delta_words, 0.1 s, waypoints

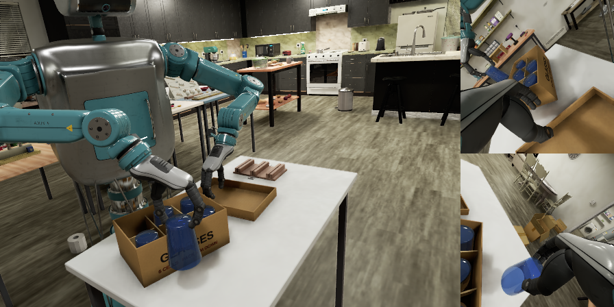R -129 319 539, 0 100 -1, 98 0 -20, 45, tips 15 16 124, 21 76 125, 4 76 125. L -81 415 857, 0 100 1, 49 -1 87, 50, tips 15 -14 125, 21 -79 125, 4 -80 125. Base. Camera 498, -3 33 94, 100 8 0

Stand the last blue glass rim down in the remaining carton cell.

R left 19 up 29 away 19 cw 1 tipleft 1 close 14t501519497i499489498m501493499 L right 1 down 14 away 1 cw 1 close 1t500500500i501500500m500501500 B500500500
